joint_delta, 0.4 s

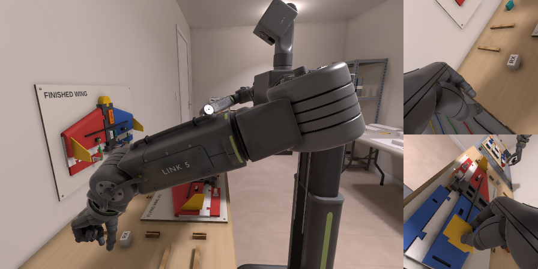R joints 59 85 -79 124 107 -48 -61, 364 -258 119, 9 -1 -100, 9 100 0, 0, tips 13 33 105, 14 45 106, 6 37 56, -8 35 50, -18 34 45. L joints 96 77 -117 87 110 -35 -27, 522 441 120, 0 0 -100, -91 42 0, 6, tips 13 -26 105, 13 -52 105, 6 -37 62, -8 -34 55, -18 -32 50. Torso joints 790. Base. Camera 286 770 426, 8 -97 -23, -100 -8 -3

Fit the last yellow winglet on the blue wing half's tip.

R465506483449529526410501t502509497i502492497m500499501r500500500l500500499 L500500500500500500500501t499500500i500499500m500500500r500500500l501500499 B500500500
